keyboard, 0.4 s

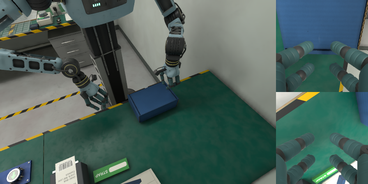R -204 543 345, 35 91 -22, 93 -36 -4, 20, tips 19 -18 131, 19 18 131, -19 19 131, -19 -19 131. L 137 533 458, 2 100 -4, -41 5 91, 22, tips 19 19 130, 19 -19 130, -19 -19 130, -19 19 130. Base. Camera 659, -4 79 61, 100 5 0

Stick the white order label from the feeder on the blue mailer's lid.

R> a46 f5 s61 k12 e34 l1 x4 index 0 -1 0 middle 0 -2 0 ring 0 2 0 L> d25 r5 s10 i1 j1 x22 thumb 0 3 3 index 0 -4 4 middle 0 -5 4 ring 0 5 4
